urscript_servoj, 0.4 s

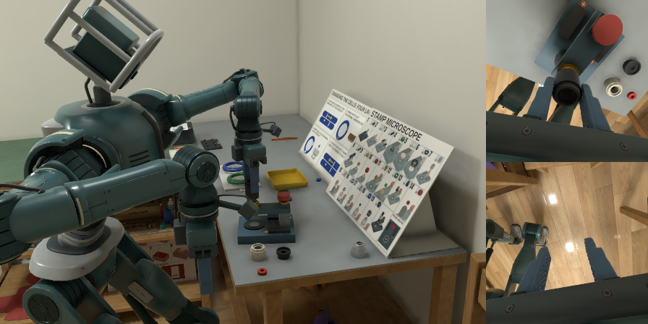R joints 131 76 -121 126 -78 92 29, 342 -321 149, -1 -1 -100, 31 -95 1, 47. L joints 104 41 -93 124 -78 89 -66, 348 122 142, 0 0 -100, 52 -85 0, 34. Torso joints 298. Base. Camera 566 -1007 616, -19 92 -33, 98 19 -5
servoj([2.2808, 1.3324, -2.1157, 2.1967, -1.3586, 1.6098, 0.5104]) # right
rq_move(145) # right
servoj([1.8089, 0.7145, -1.6267, 2.1625, -1.3631, 1.5559, -1.1520]) # left
rq_move(175) # left
set_torso([0.298])
set_base([0.000, 0.000, 0.0000])

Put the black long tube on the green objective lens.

servoj([1.7877, 0.7117, -1.6411, 2.1631, -1.3930, 1.5405, -1.1510]) # left
rq_move(195) # left
